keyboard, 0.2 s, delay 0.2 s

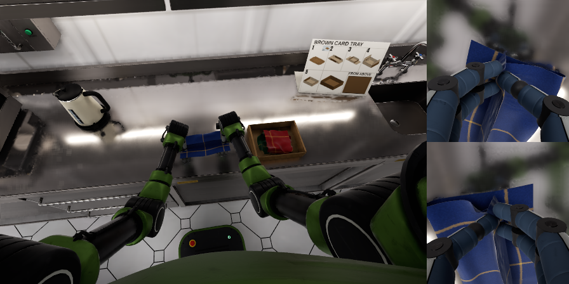R 60 891 504, 1 99 -11, 11 -12 -99, 0, tips 0 -9 145, 12 4 146, -12 4 146. L -160 890 458, 4 99 -10, -36 11 93, 0, tips 0 8 145, 12 -4 146, -12 -4 147. Base. Camera 928, 0 88 48, 100 0 0

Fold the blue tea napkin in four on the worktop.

R> k1 L> r1
